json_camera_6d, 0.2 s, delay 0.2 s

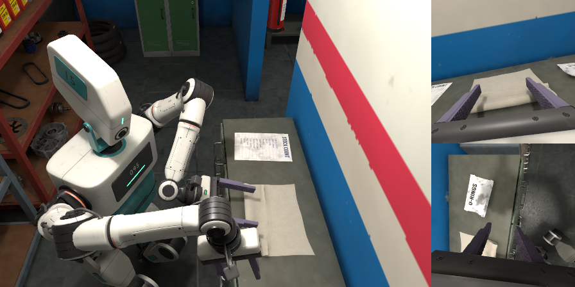R 64 317 822, 25 69 68, -97 19 16, 61. L 110 190 1030, 96 21 18, -3 71 -70, 116. Base. Camera 914, 0 -72 -70
{"right": {"position": [0.064, 0.317, 0.822], "rotation": [0.021, 0.700, -0.714, -0.968, 0.192, 0.160], "gripper": 0.061}, "left": {"position": [0.110, 0.190, 1.030], "rotation": [0.277, -0.670, -0.688, -0.026, 0.711, -0.703], "gripper": 0.116}, "base": [0.000, 0.000, 0.000]}

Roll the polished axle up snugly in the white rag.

{"right": {"position": [0.065, 0.316, 0.823], "rotation": [0.021, 0.700, -0.714, -0.968, 0.193, 0.160], "gripper": 0.061}, "left": {"position": [0.109, 0.195, 1.033], "rotation": [0.264, -0.694, -0.670, -0.001, 0.694, -0.720], "gripper": 0.116}, "base": [0.000, 0.000, 0.000]}
